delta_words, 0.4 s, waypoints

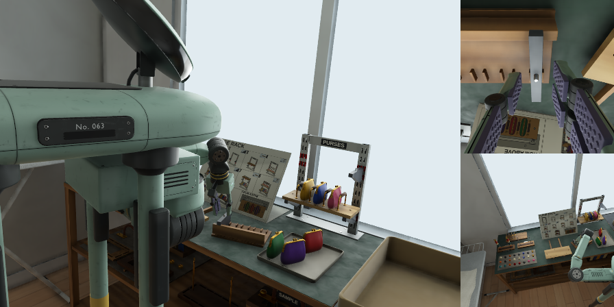R 3 482 1184, 12 94 32, -94 0 35, 34. Base. Camera 1354, 1 23 97, 100 -6 0

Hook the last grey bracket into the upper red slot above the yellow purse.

R right 9 down 41 away 21 tipaway 0 B500500500
